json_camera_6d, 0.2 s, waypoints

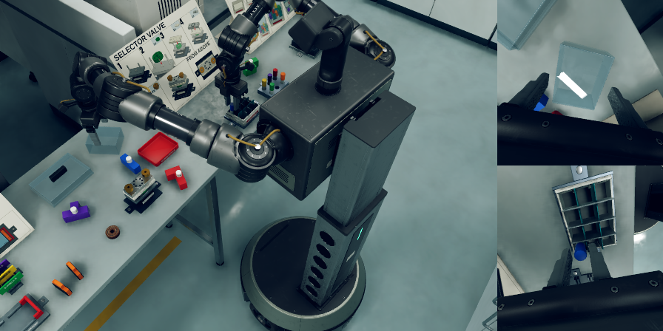R -60 -221 1634, 0 60 80, 80 48 -36, 27. L -505 -119 1545, 0 59 81, 4 -81 59, 94. Base. Camera 1251, 0 -59 -80
{"right": {"position": [-0.060, -0.221, 1.634], "rotation": [0.606, -0.640, 0.473, 0.795, 0.485, -0.364], "gripper": 0.027}, "left": {"position": [-0.505, -0.119, 1.545], "rotation": [-0.999, -0.035, 0.027, 0.045, -0.805, 0.592], "gripper": 0.094}, "base": [0.000, 0.000, 0.000]}

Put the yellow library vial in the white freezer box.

{"right": {"position": [-0.057, -0.237, 1.619], "rotation": [0.606, -0.639, 0.473, 0.795, 0.485, -0.364], "gripper": 0.027}, "left": {"position": [-0.505, -0.119, 1.545], "rotation": [-0.999, -0.035, 0.027, 0.045, -0.805, 0.592], "gripper": 0.094}, "base": [0.000, 0.000, 0.000]}
